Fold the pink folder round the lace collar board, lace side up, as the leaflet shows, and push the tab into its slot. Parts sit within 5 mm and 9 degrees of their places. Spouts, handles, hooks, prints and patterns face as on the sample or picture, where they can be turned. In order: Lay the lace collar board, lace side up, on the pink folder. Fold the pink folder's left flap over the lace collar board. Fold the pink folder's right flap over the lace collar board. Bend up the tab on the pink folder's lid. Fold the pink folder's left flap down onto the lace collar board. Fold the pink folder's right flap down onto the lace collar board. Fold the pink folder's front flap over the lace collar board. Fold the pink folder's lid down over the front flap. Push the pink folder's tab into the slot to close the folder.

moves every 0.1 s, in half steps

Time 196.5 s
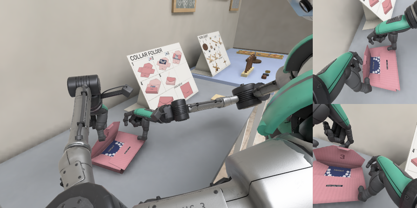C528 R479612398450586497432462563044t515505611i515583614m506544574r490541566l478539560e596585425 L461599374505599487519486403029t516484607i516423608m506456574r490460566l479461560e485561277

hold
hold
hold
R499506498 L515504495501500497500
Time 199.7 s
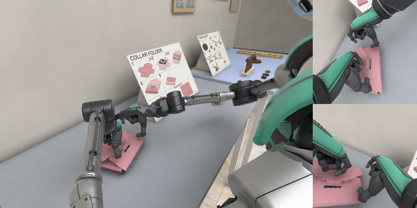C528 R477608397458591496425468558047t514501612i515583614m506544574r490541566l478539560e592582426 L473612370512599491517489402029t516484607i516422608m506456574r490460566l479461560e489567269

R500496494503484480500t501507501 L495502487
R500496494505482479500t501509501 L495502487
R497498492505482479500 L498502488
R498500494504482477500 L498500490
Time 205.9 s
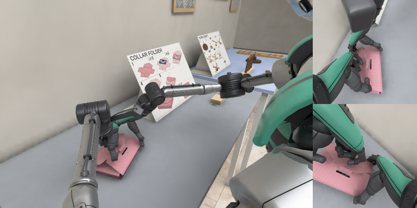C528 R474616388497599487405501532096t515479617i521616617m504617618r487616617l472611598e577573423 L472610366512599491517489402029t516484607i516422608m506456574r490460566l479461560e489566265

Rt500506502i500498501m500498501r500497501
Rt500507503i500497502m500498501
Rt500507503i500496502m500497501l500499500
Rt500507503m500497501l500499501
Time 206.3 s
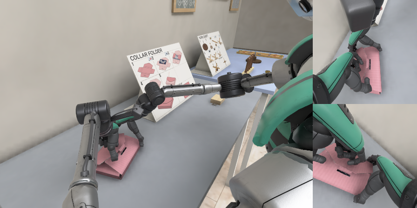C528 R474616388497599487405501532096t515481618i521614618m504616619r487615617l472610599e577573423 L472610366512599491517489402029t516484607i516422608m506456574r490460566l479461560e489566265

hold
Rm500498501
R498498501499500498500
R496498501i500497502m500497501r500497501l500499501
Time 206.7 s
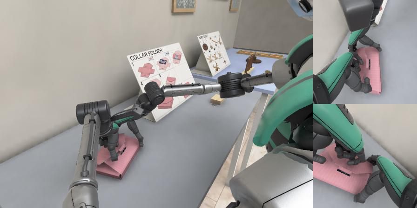C528 R474615388498599486405502532096t515482619i521614619m504615619r487615617l472609599e577573423 L472610366512599491517489402029t516484607i516422608m506456574r490460566l479461560e489566265

Rt500506502i500496502m500497501
Rt500506502
Rt500506502m500498501l500499501 Li499499500
Li500499500
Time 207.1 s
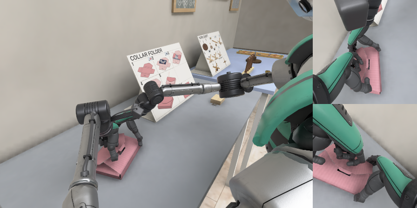C528 R474615388498599486405502532096t515484620i521612620m504614620r487613618l472608600e577573423 L472610366512599491517489402029t516484607i516422608m506456574r490460566l479461560e489566265

Rm500498501
Rt500506502i500497502
Rm500497501
Rt499505501r501498501l500499501
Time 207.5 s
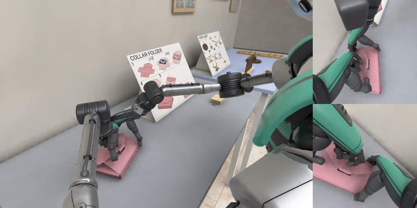C528 R474615388498599486405502532096t515484620i521612620m504613621r487613618l472607600e577572423 L472610366512599491517489402030t516484607i516422607m506456574r490460566l479461560e489566265

Rt500503501i500498501m500498501r500499501
R502502499t500501500i500499500m500499500r500499500l500501500 L501504502499498498500
R504502499t500498499i500501499m500501499r500501499 L501508504501496497500
Rt500498499l500502499 L503510503
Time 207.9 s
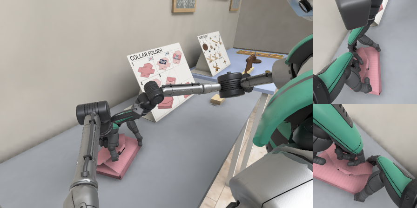C528 R474615388498599486405502532096t515484620i521613620m504614620r487614617l472607600e577573423 L472611366513599492518489402030t516484607i516422607m506456574r490460566l479461560e489567265

Rm500501499 L503506501i500500501
L502502499
hold
hold
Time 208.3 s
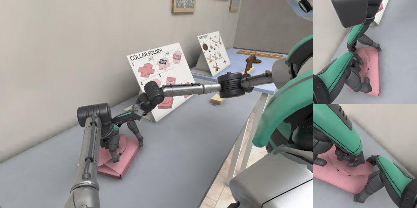C528 R474615388498599486405502532096t515482619i521614619m504615619r487615617l472607600e577573423 L472612366513599492518490402029t516484607i516422608m506456574r490460566l479461560e490567265

L500500500i500501500
hold
Rt499501500 Li500501499
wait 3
R502502499t499500500i500501499m500501499r500502499l500502498
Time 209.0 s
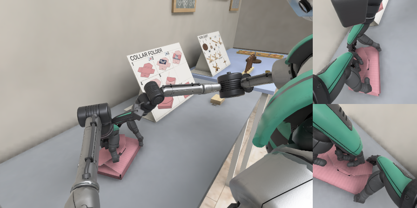C528 R474615388498599486405502532096t515483619i521614619m504615619r487615617l472607600e577573423 L472612366513599492518490402029t516484607i516423607m506456574r490460566l479461560e490567265

Ri500502499
R502502499t500499500i500502499r500501499l500503498
Li499499501
Ri500499501 L500504500
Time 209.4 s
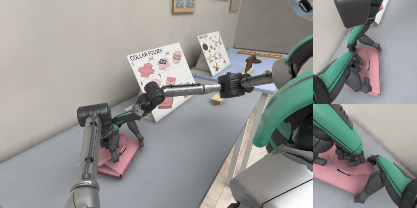C528 R474616388498599486405502532096t515481619i521616618m504616618r487616616l472609599e577573423 L472612366513599492518490402029t516484607i516423607m506456574r490460566l479461560e490567265

Ri500498501l500501499 L502506499
Rt500501500 L502508499
L500508500
Rt500502500 L500506500
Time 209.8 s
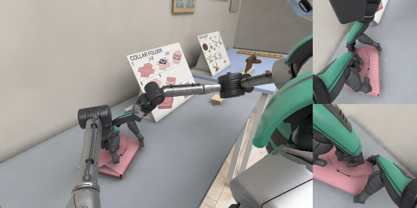C528 R474616388498599486405502532096t515480618i521615619m504616618r487616616l472610598e577573423 L472614366513599492518490402029t516484607i516422608m506456574r490460566l479461560e490567265

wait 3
Ri500498501
Rt500502501 Li500499500
hold
Ri500497501
hold
L500504500
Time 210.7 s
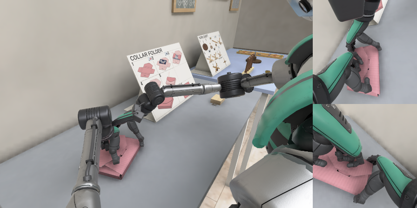C528 R474616388498599486405502532096t515481618i521614619m504616618r487616616l472610598e577573423 L472614366513599492518490402029t516484607i516422607m506456574r490460566l479461560e490568265

L502508499
Rt499503501 L502510499
L500508500
L500508500e498496501
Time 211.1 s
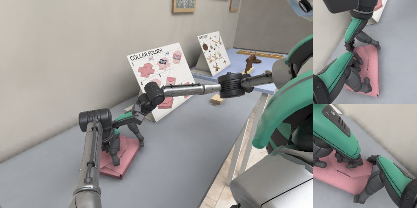C528 R474616388498599486405502532096t515481618i521614619m504616618r487616616l472610598e577573423 L473616366513599492518490402030t516484607i516422607m506456574r490460566l479461560e490568265

Rt500503501 L500508500i499500500
hold
Rm500500501
Ri499497501
hold
Rt500501500i499500499m500502498r500502498l500502499
Rt500493496i500506495m500506495r500507496l499509493 L499492496501498502500
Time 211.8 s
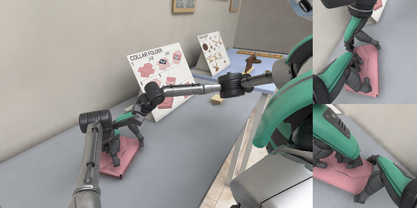C528 R474616388498599486405502532096t515482619i520614618m504617619r487616615l472611598e577573423 L473616366513599492518490402029t516484607i516422607m506456574r490460566l479461560e490568264

R500498500t500491495i500507495m500506496 L495482491502492506500
R501492502t497491494i501507495r500505497 L488478485507482508500
R501486504t500495497i501504499l500503497 L482482481512476510500i500501500
R502486506 L485488482512476510500
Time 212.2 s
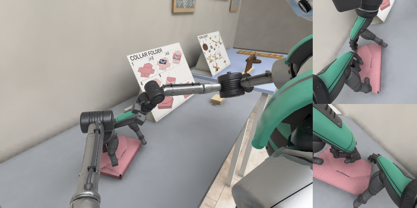C528 R474614388498599486405502532096t513471613i521622613m504623615r487623611l472617592e577572423 L470613363508600498530496405030t516484607i516422608m506456574r490460566l479461560e491566259

R501488508 L487492488510480509500
R500490511501498502500i500499500 L488498490510482509500
R498490513l500501499 L490500489510482509500
R497492516499496503500 L489498487509482507500
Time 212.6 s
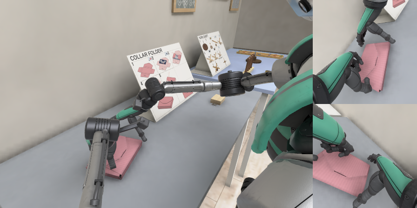C528 R474612391497599487405501531096t515471613i521622614m504623615r487623611l472618591e578572424 L467612361501600506543505410029t516484607i516423608m506456574r490460566l479461560e493565253

R493494517499496504500 L490496489509482507500
R494494519499496504500 L490498489508482510500
R494496519499496504500 L490500489508482510500
R490500519499494504500 L487498488509482507500
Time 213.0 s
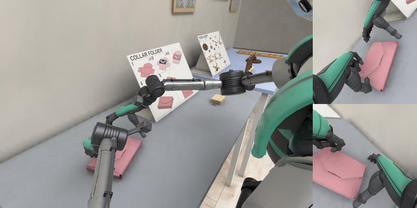C528 R473611394495599486404499528096t515471613i521622613m504623615r487623611l471619591e579571426 L464612359493599512554514417029t516484607i516423608m506456574r490460566l479461560e495565249

R485504518499494503500 L488498490509482507500
R481504518499494503500 L490498489509482507500
R480506516499494504500 L489498487510482509500
R471510515499492504500 L484500485511476513500
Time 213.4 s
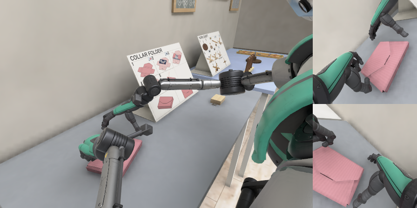C528 R469612398493599485403497523096t515471613i521622613m504623615r487623611l471619591e578571425 L461611356485597518564523426029t516484607i516423608m506456574r490460566l479461560e498565245

R462516512499490503500 L483504483514472514500
R462514507499492503500 L486516486512476510500
R469514503501494502500 L490526489506484506500
R481510500 L494526496
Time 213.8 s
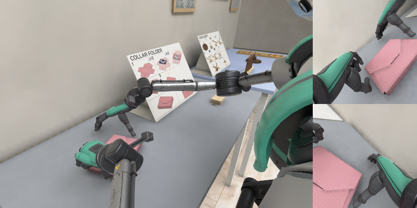C528 R462616400493598484402496517096t515471613i521622613m504623615r487623611l471619591e573570421 L458614353475594522573533440029t516484607i516423608m506456574r490460566l479461560e501569244

R491506499 L499522498501498502500
R497502499499500503500
L502504499
R500500500500500500500
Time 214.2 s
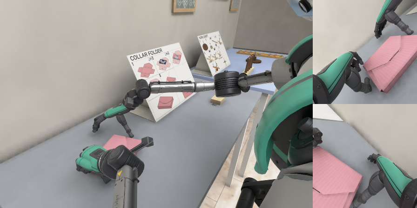C528 R460616400492598484402495517096t515471613i521622613m504623615r487623611l471619591e572570420 L458617353474594522573534441029t516484607i516423608m506456574r490460566l479461560e501570244

R500500500
hold
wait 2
L500498500
R502498499
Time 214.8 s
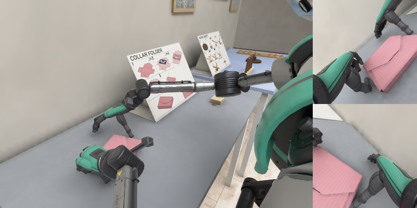C528 R460616400492598484402495517096t515471613i521622613m504623615r487623611l471619591e572570420 L458617353474594522573534441029t516484607i516423608m506456574r490460566l479461560e501570244

L500498500
L500498500
L500498500
hold
R499498498
R496500495 L502500506
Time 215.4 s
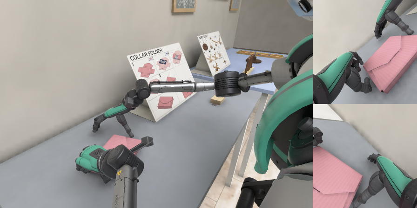C528 R460616400492598484402495517096t515471613i521622613m504623615r487623611l471619591e572570420 L458617353474594522573534441029t516484607i516423608m506456574r490460566l479461560e501570244

R495500493 L502502512e493502511
R495500491 L502500512e493502511
R497498492 L503498509
R497498491t502500500 L503498509
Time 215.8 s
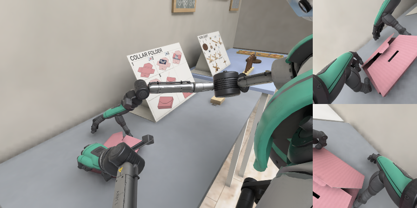C528 R459616398492598484402495517096t514471613i521622613m504623615r487623611l471619591e571570419 L458617355474594522573534441029t515484607i516422607m506456574r490460566l479461560e500571246

R497500491 L503500509
R497500491 L503500509t501500500
R499500492 L503500508
R500498494t502501501 L502500506
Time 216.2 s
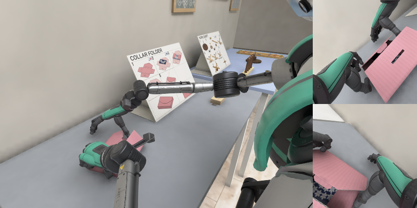C528 R459616396492598484401495516096t513471613i521622613m504623615r487623611l471619591e570570418 L458617357474594522573534441029t516484607i516422608m506456574r490460566l479461560e500572247

R498498494t503501501 L502500506
R498498494t504501500 Li500499500
Rt505500500
L503500501t501500499
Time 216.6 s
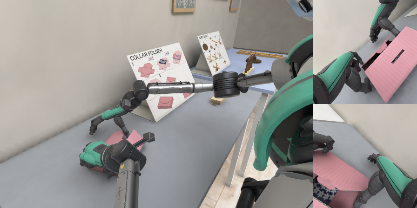C528 R459616396492598484401495516096t513471612i521622613m504623615r487623611l471619591e570570418 L459617358474594522573534441030t516484607i516422607m506456574r490460566l479461560e500572248

Rt506500500
Li500501500m501500500
Rt506499500
Rt505499499
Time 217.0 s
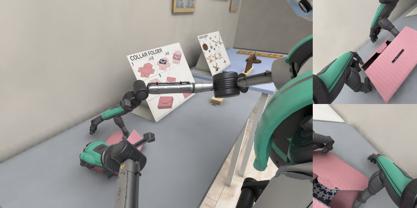C528 R459616396492598484401495516096t515470612i521622613m504623615r487623611l471619591e570570418 L459617358474594522573534441029t516484607i516422607m507457574r490460566l479461560e500572248

Lm500500501
Lt500501500
hold
Rt502500500
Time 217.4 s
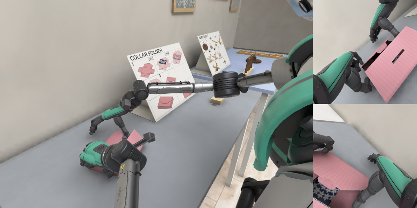C528 R459616396492598484401495516096t516468610i521622613m504623615r487623611l471619591e570570418 L459617358474594522573534441029t516484607i516422608m507457574r490460566l479461560e500572248

Lm499500500
Rt501499500 L501500502500502500500
R506500506t501499499 L500502500501512496500
R512500515 L499504496502522493500
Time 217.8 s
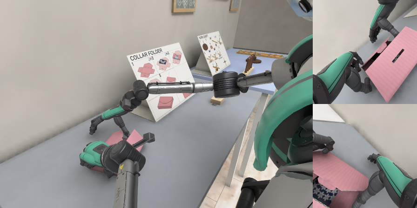C528 R459616396492598484401495516096t516467610i521622613m504623615r487623611l471619591e571570418 L459617358476594523571534438030t516484607i516422607m506457574r490460566l479461560e500571247

R514498521498502501500 L497504492503528490500
R513494523496502501500t499500500e518496519 L495504493503530490500
R511470524498506505500t499502502 L496502495502520493500
R507442519498512511500t499504503
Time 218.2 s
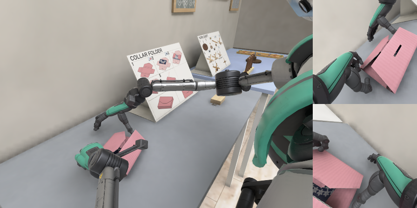C528 R462613401490598482402494519096t516467610i521622613m504623615r487623611l471618591e574570422 L458618357486595529561531427030t516484607i516422607m506457574r490460566l479461560e499565243

R498430501499510509500t499504503
R487432481
R473450461
R466474446500500500500
